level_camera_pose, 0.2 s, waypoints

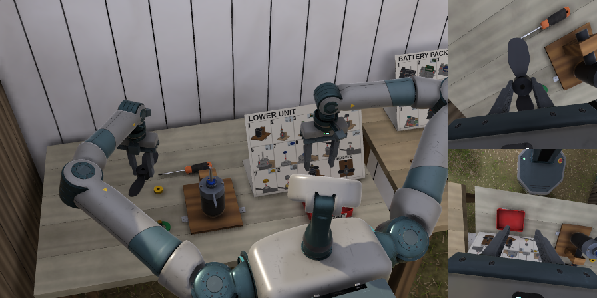R 257 1180 1124, 0 100 0, -98 0 -17, 66. L -312 1290 1212, 0 100 -1, 98 0 -18, 46. Camera 2287, -2 70 71, 100 3 0
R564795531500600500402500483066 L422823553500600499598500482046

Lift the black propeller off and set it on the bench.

L414838556500600500600500506036
